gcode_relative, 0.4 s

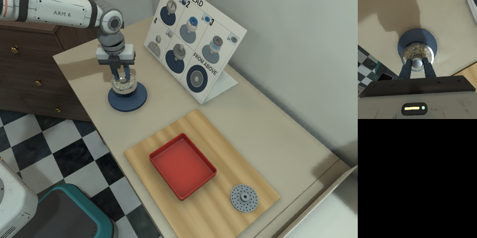R 616 -68 112, 0 0 -100, 61 -79 0, 29. Camera 279 -572 709, 44 33 -83, 61 -79 1

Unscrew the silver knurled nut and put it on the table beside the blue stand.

G91 G1 X0.0 Y0.0 Z0.0 A-0.5 B0.0 C46.9 S0.5
